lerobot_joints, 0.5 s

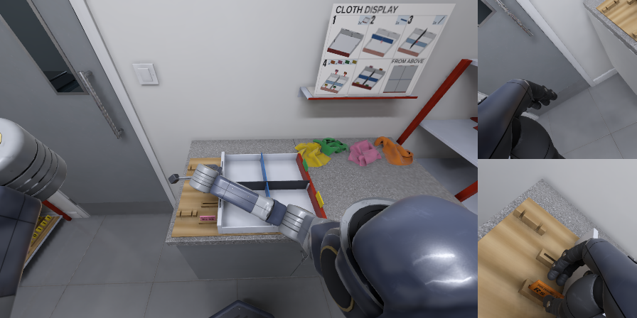R joints 22 38 -61 89 -4 -87 62, 563 -128 60, 8 -3 -100, 91 -40 8, 19, tips 15 30 125, 24 64 125, 7 64 126, -10 40 66, -21 39 59. L joints -7 108 85 114 -78 -109 -123, 357 384 263, 0 0 -100, -94 34 0, 96, tips 15 12 123, 21 -106 124, 4 -106 125, -13 -107 122, -28 -104 102. Torso joints 651. Base. Head -26 44. Camera 107 -36 646, 64 -32 -70, -44 -90 0
{"right_j1.pos": 22.1, "right_j2.pos": 37.7, "right_j3.pos": -60.9, "right_j4.pos": 88.7, "right_j5.pos": -4.2, "right_j6.pos": -87.4, "right_j7.pos": 62.4, "right_grip.pos": 20, "right_thumb_x.pos": 15.2, "right_thumb_y.pos": 29.6, "right_thumb_z.pos": 124.7, "right_index_x.pos": 23.9, "right_index_y.pos": 63.9, "right_index_z.pos": 125.3, "right_middle_x.pos": 6.8, "right_middle_y.pos": 64.1, "right_middle_z.pos": 125.5, "right_ring_x.pos": -9.7, "right_ring_y.pos": 40.1, "right_ring_z.pos": 65.7, "right_little_x.pos": -21.3, "right_little_y.pos": 39.5, "right_little_z.pos": 59.3, "left_j1.pos": -6.6, "left_j2.pos": 107.9, "left_j3.pos": 84.8, "left_j4.pos": 114.0, "left_j5.pos": -78.2, "left_j6.pos": -109.4, "left_j7.pos": -122.9, "left_grip.pos": 100, "left_thumb_x.pos": 15.1, "left_thumb_y.pos": 12.0, "left_thumb_z.pos": 123.1, "left_index_x.pos": 21.1, "left_index_y.pos": -105.7, "left_index_z.pos": 124.2, "left_middle_x.pos": 4.0, "left_middle_y.pos": -106.2, "left_middle_z.pos": 125.3, "left_ring_x.pos": -12.5, "left_ring_y.pos": -106.9, "left_ring_z.pos": 121.5, "left_little_x.pos": -28.1, "left_little_y.pos": -104.4, "left_little_z.pos": 102.2, "t1.pos": 651.1, "forward.pos": 0.0, "left.pos": 0.0, "turn_left.pos": 0.0, "pan.pos": -26.3, "tilt.pos": 44.3}

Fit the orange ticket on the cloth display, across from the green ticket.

{"right_j1.pos": 22.4, "right_j2.pos": 36.6, "right_j3.pos": -61.3, "right_j4.pos": 87.7, "right_j5.pos": -5.1, "right_j6.pos": -85.8, "right_j7.pos": 62.7, "right_grip.pos": 19, "right_thumb_x.pos": 15.1, "right_thumb_y.pos": 29.7, "right_thumb_z.pos": 124.7, "right_index_x.pos": 23.9, "right_index_y.pos": 62.9, "right_index_z.pos": 125.3, "right_middle_x.pos": 6.3, "right_middle_y.pos": 63.7, "right_middle_z.pos": 125.5, "right_ring_x.pos": -9.8, "right_ring_y.pos": 40.3, "right_ring_z.pos": 65.6, "right_little_x.pos": -21.3, "right_little_y.pos": 39.6, "right_little_z.pos": 59.3, "left_j1.pos": -6.6, "left_j2.pos": 107.9, "left_j3.pos": 84.9, "left_j4.pos": 114.0, "left_j5.pos": -78.2, "left_j6.pos": -109.4, "left_j7.pos": -122.9, "left_grip.pos": 100, "left_thumb_x.pos": 15.1, "left_thumb_y.pos": 12.0, "left_thumb_z.pos": 123.1, "left_index_x.pos": 21.1, "left_index_y.pos": -105.7, "left_index_z.pos": 124.2, "left_middle_x.pos": 4.0, "left_middle_y.pos": -106.2, "left_middle_z.pos": 125.3, "left_ring_x.pos": -12.5, "left_ring_y.pos": -106.9, "left_ring_z.pos": 121.5, "left_little_x.pos": -28.1, "left_little_y.pos": -104.4, "left_little_z.pos": 102.2, "t1.pos": 651.1, "forward.pos": -0.1, "left.pos": 0.1, "turn_left.pos": 0.0, "pan.pos": -26.3, "tilt.pos": 44.3}
